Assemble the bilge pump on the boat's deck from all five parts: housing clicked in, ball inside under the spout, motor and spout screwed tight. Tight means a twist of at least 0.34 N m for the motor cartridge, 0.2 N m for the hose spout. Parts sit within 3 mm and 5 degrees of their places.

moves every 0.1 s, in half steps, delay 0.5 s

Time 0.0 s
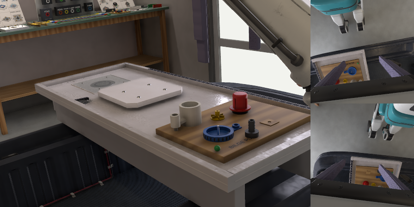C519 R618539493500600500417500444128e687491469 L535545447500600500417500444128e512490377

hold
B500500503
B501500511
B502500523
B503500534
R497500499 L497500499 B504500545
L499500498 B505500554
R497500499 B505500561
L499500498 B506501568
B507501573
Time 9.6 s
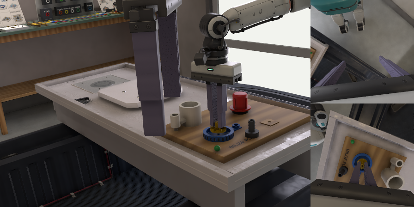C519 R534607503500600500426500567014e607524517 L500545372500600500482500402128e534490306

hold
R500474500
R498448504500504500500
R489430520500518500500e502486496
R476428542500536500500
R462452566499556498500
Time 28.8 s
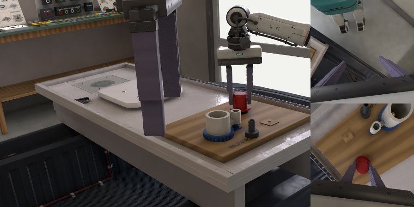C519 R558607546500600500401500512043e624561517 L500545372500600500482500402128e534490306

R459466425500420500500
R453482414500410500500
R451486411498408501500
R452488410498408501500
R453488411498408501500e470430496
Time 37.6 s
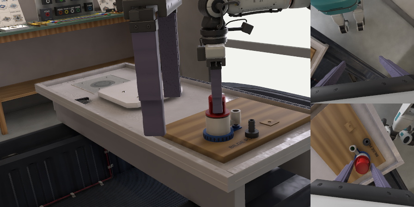C519 R534593503500600500490500401063e608526518 L500545372500600500482500402128e534490306

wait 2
R500500500500542500504e501506502
R500502500500584500500
R500502500500600500500
R500502500500600500500
R500502500500600500500
R500502500500600500500
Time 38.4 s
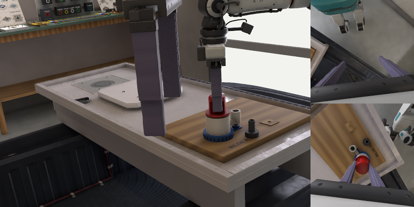C519 R534593503500600500490500401044e608526518 L500545372500600500482500402128e534490306

R500502500500600500500e503502501
R500502500500600500500
R500502500501600502500
R499502498501600502500
R499502498500600500500
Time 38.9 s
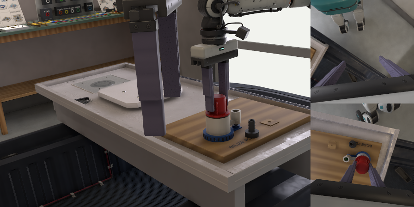C519 R534593503500600500417500444044e608525517 L500545372500600500482500402128e534490306

R499502498501600502500e500500500
R499502498501600502500
R499504498501600502500
R497504499501600502500
R498504501501600502500
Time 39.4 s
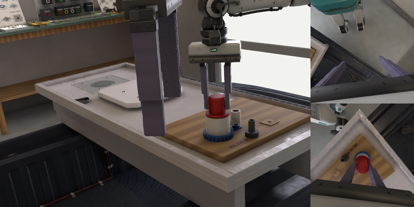C519 R535593503500600500406500534044e608524517 L500545372500600500482500402128e534490306

R498504501501600502500
R498504501500600500500e499496498
R498504501502600499500
R498504501502600499500
R498504501502596499500
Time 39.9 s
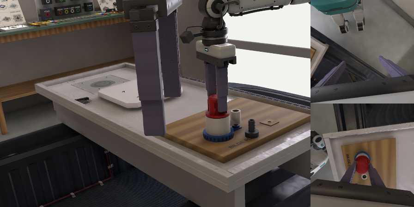C519 R535593503500600500473500596044e608522517 L500545372500600500482500402128e534490306

R498504501502592499500e499492498
R498504501502584499500
R498504501502572499500
R499504503502556499500
R499504503502540499500
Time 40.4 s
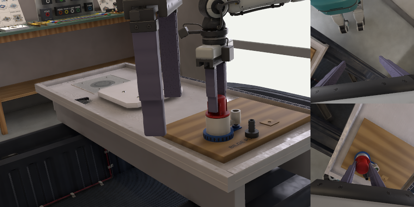C519 R535593503500600499562501578044e608520516 L500545371500600500482500402128e534490306

R499504503502522499500
hold
hold
R499504503502538499500
R499506503502574499500
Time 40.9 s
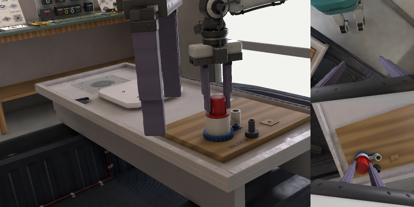C519 R534594503500600499598501518044e608517515 L500545371500600500482500402128e534490306

R501506502502568499500
R501504502502546499500e496496498
R501504502502522499500
hold
hold
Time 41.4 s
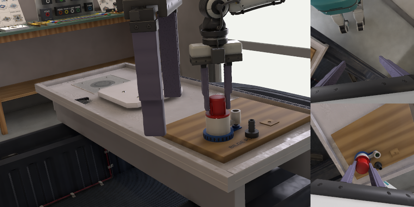C519 R534594503499600500600501496044e608516515 L500545371500600500482500402128e534490306

R501504502499540498500
R501504502499574498500
R501504502502568499500
R501504502500546500500
R501504502499524498500
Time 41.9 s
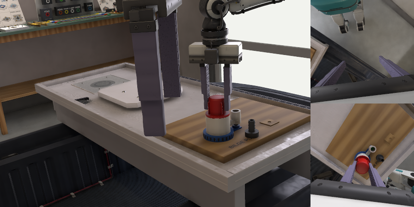C519 R534594503499600500592501460044e608515514 L500545371500600500482500402128e534490306

hold
hold
R501504502499518498500
R501504502500536500500
R501504502499540498500
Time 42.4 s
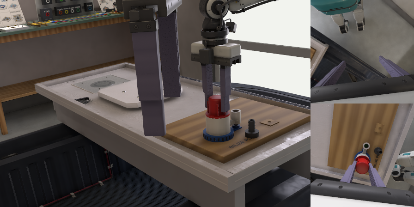C519 R534594503499600500565500424044e608512513 L500545371500600500482500402128e534490306

R501504502499536498500
R501504502500524500500e497500499
hold
hold
R500504500500506500524
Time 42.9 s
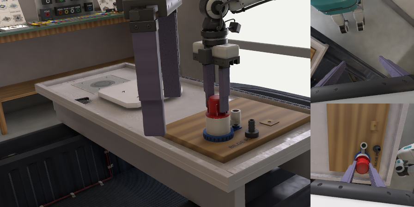C519 R534594503499600500553500415044e608510512 L500545371500600500482500402128e534490306

R502502499500504500500
R502502499500500500500
hold
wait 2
R498498501
hold
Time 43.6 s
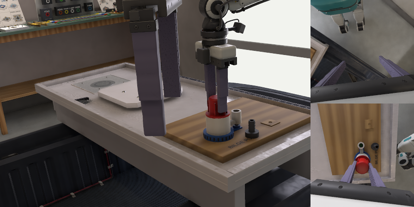C519 R534594503499600500540500408044e607510512 L500545372500600500482500402128e534490306

hold
hold
R500476500
R503450501500494500500
R510438497500464500500
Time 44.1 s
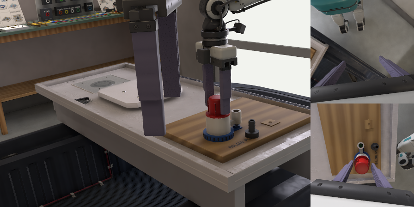C519 R534594503500600500540500408068e607510512 L500545372500600500482500402128e534490306

R519444496500432500500e521510504
R525466495499410498500e524528514
R528490496499400498471e522540517
R528502496500396500500e522546517
R528504496500394500500e522548517
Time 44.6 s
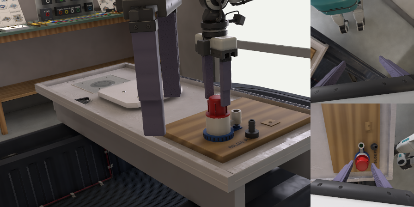C519 R535587503499600500544500410068e609508511 L500545371500600500482500402128e534490306

R529504495502394499500e519552517
R529504495502394499500
R527504494500394500500
R528502496499394498500
R529502495501394497500
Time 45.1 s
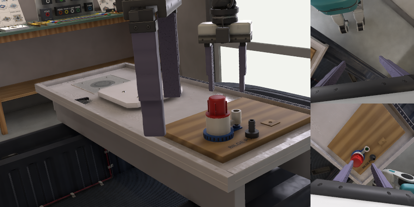C519 R542581502499600500598501478068e615516514 L500545372500600500482500402128e534491306

R528504493502398499500
R522506494500418500500e487584505 Le500500500
R515508498499440498500e499538498
R516508500501450497500e511510498
R515506498502452499500e515500498
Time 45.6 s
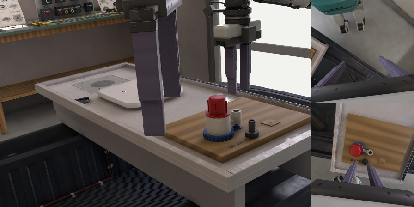C519 R549582500500600500571500571039e620533518 L500545372500600500482500402128e534490306

R512530497500454500500e519520496
R510562497499458498500e515550494
R506574499499472498500e521552492
R502562499
R502538499
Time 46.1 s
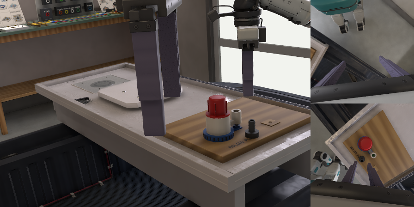C519 R555583499500600501507500600039e620549519 L500545371500600500482500402128e534490306

hold
R500502500
hold
hold
R498514501
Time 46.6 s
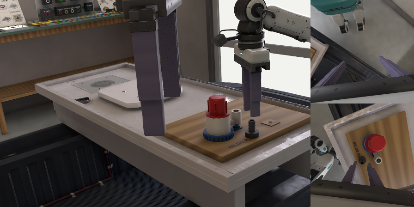C519 R557598499500600500486500599039e623558517 L500545372500600500482500402128e534490306

R498534501e512504497
R500544500e514504496
R500542500501500502468e513510495
R500530500
hold
R500502500
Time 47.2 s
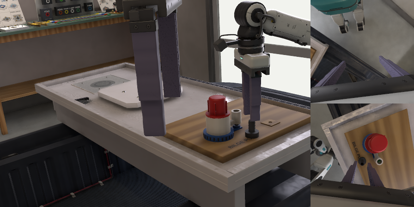C519 R556601499500600500486500599039e624559517 L500545371500600500482500402128e534490306

hold
hold
hold
hold
R500478500
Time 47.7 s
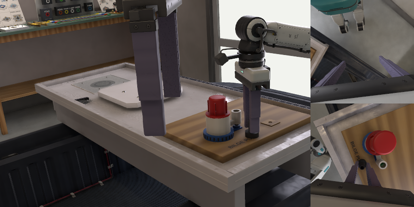C519 R556609499500600500486500599019e627561516 L500545372500600500482500402128e534491306

R500452500500496500500
R498430504499480498500
R496422509499460498500
R494444513500432500500
R491474517500410500500
R490492519500402500500
R490496519500400500500
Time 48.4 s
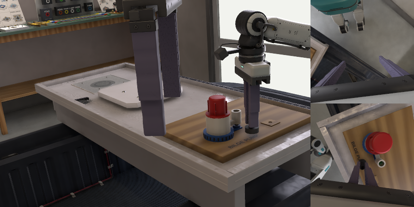C519 R556604499499600500485500599017e626560517 L500545372500600500482500402128e534491306

R490498519502400499500
R489498520502400499500
R489498520500400500500
R491496521500400500500
R491496521501400502500
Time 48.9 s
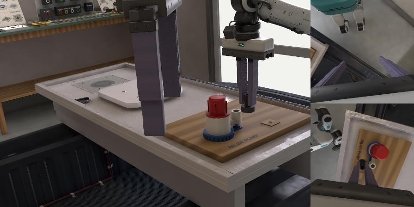C519 R554592503500600500427500569017e622553518 L500545372500600500482500402128e534491306

R490496519500398500500
R490498519500398500500
R489500518500404500500
R492510514502424499500
R496518509502448499500
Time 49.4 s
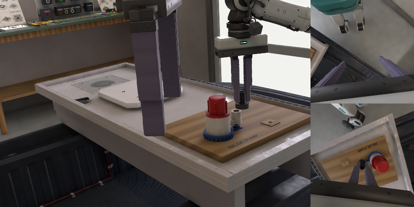C519 R552591508500600500402500481017e621551519 L500545372500600500482500402128e534491306

R499518505501474502500
R499512503e504502500
R500506500
hold
R500498500500500500500
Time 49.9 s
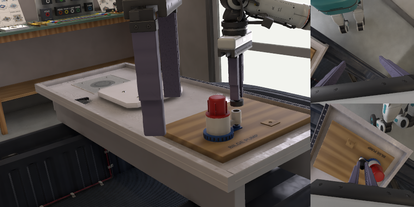C519 R549591513500600500452500412017e620548519 L500545372500600500482500402128e534491306

hold
R500500500
R499504498
R497508499
R498512501
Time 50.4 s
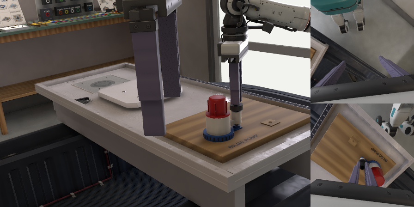C519 R549594514499600501462500408017e621549519 L500545371500600500482500402128e534490306

R500514500
hold
hold
hold
R500502500500546500500
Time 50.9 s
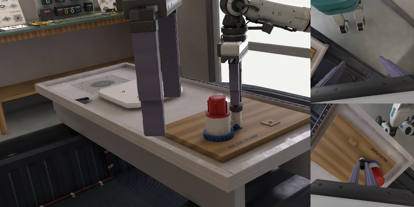C519 R549595514500600501462500407017e621549519 L500545372500600500482500402128e534490306

R500502500500592500500
R500502500500608500500
R500502500500610500500
R500502500500610500500
R500502500500610500500
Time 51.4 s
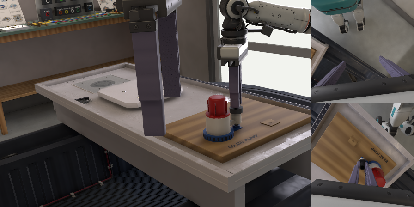C519 R549596514500600500462500407017e621550519 L500545372500600500482500402128e534490306

R500502500500610500500
R500502500500610500500
R500502500500610500500
R500502500500610500500
R500502500500610500500
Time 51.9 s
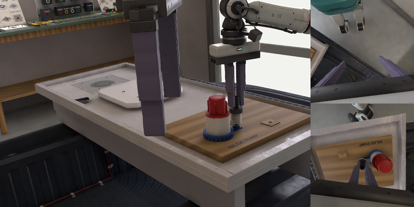C519 R549596514500600500401500488017e621550519 L500545371500600500482500402128e534490306

R500502500500610500500
R500502500500610500500
R500502500500610500500e503496501
R500502500500610500500
R500502500500610500500
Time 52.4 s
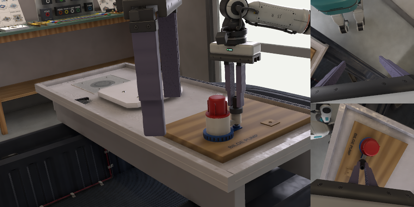C519 R549596514500600500431500572017e621550519 L500545371500600500482500402128e534490306

R500502500500610500500
R500502500500610500500
R500502500500610500500
R500502500500610500500
R500502500500610500500
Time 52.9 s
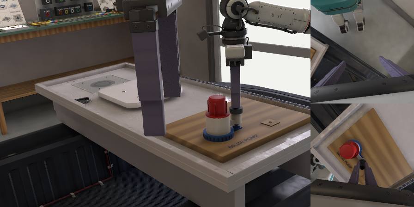C519 R549596514500600500527500596017e621550519 L500545371500600500482500402128e534491306

R500502500500610500500
R500502500500610500500
R500502500500610500500
R500502500500608500500e503492501
R500502500500602500514
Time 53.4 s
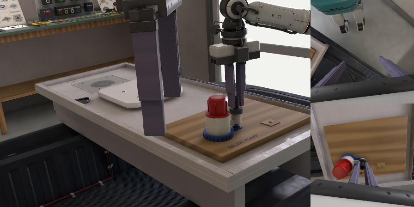C519 R549596514500600500597500525017e621550519 L500545371500600500482500402128e534491306

R500502500500564500500
R500502500500522500500
hold
R500500500500492500500
R500500500500454500500
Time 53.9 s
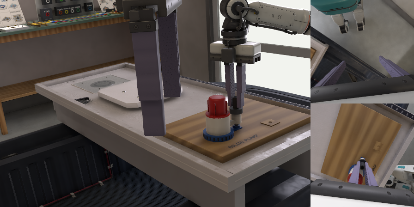C519 R549597514500600500564500424017e621550519 L500545372500600500482500402128e534490306

R500498500500412500500
R500498500500394500500
R500498500500390500500
R500500500500390500500
R500500500500390500500
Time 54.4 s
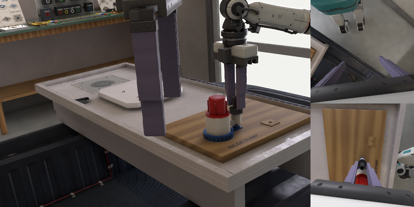C519 R549597514500600500551500414031e621550519 L500545371500600500482500402128e534490306

R500500500500390500500
R500498500500390500500
R500498500500390500500
R500500500500388500500
R500502500500388500500
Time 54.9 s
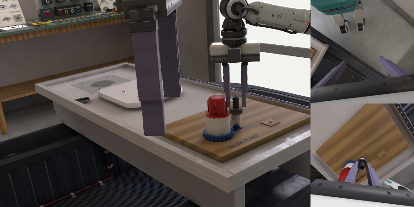C519 R549597514500600500599500490031e621550519 L500545372500600500482500402128e534490306

R500500500500390500500
R498500501498390501500
R500500500498390501500
R500500500500390500500e503494501
R500500500500390500500
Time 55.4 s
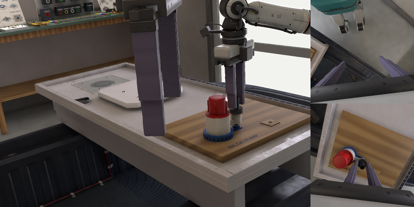C519 R549596514500600500559500581031e621550519 L500545372500600500482500402128e534490306

R500500500500390500500
R500500500500390500500
R500500500500390500500
R500500500500390500500
R500500500500390500500
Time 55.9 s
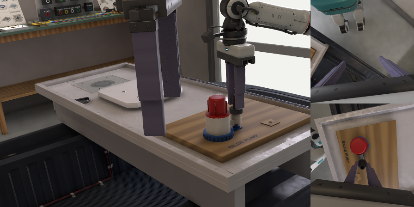C519 R549596514500600500460500591031e621550519 L500545372500600500482500402128e534490306

R500500500500390500500
R500500500500390500500
R500500500500396500500
R500500500500436500500
R500500500500478500500
